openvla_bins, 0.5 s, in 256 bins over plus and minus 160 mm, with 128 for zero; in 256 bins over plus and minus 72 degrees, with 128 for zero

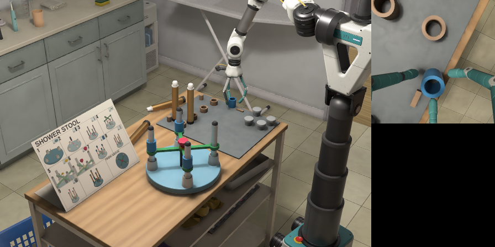R 236 -118 2681, 0 85 53, 68 -39 62, 59, tips 0 -36 200, 31 18 199, -31 18 200. Base. Camera 1383, 0 -84 -54

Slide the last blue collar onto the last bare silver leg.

128 128 128 128 128 128 54 128 137 128 120 123 128 136 123 128 128 128 128
